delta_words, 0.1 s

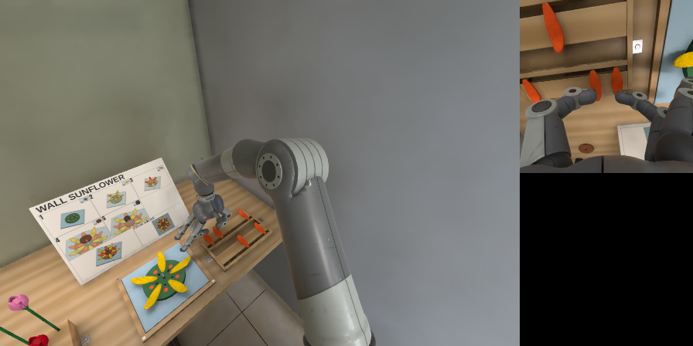R -188 694 554, -1 100 -1, -83 -2 -56, 28, tips 0 -27 158, 30 123 159, 0 24 160, -30 124 157. Base. Camera 751, 0 60 80, 100 0 0

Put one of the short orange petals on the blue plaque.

R right 11 down 19 away 16 tipnear 1 ccw 10t500500500i500502498m500500500r500500500 B500500500
